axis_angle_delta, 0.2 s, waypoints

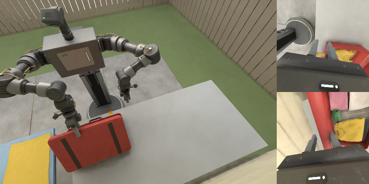R 635 -76 350, 52 0 -85, -85 0 -52, 43. L 419 271 202, 0 0 -100, 100 -9 0, 30. Base. Camera 1011 199 1146, -55 16 -82, 32 95 -3

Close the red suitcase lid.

right position: -2.0 0.0 -1.1; rotation: -0.16 -0.98 -0.07 0.4
left position: 0.0 0.0 0.0
base: 0.0 0.0 0.0
